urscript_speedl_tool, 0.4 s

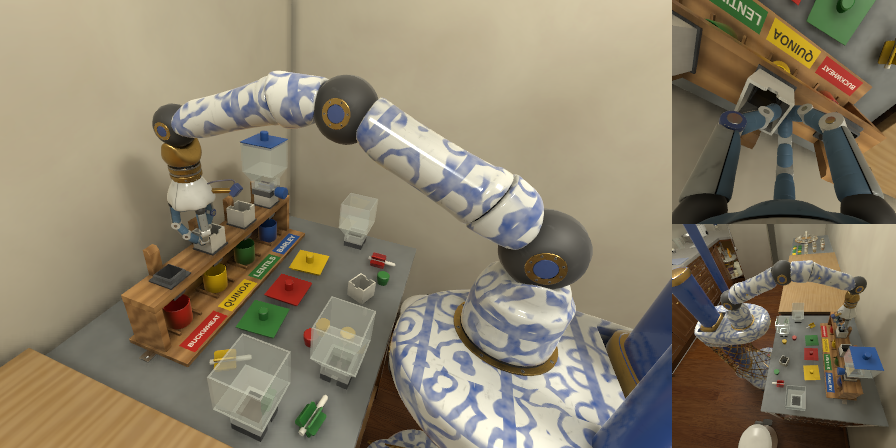R -269 432 636, 3 100 7, -34 7 -94, 5, tips 0 -12 147, 8 6 146, -7 6 146. Base. Camera 609, 4 51 86, 100 -7 0

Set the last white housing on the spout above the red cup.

speedl(in_tool([0.009, -0.010, -0.061, 0.00, 0.00, 0.00]), a=5)
rq_move(226)
set_thumb([0.000, -0.010, 0.002])
set_index([0.011, 0.005, 0.002])
set_middle([-0.015, 0.008, 0.002])
set_base([0.000, 0.000, 0.000])
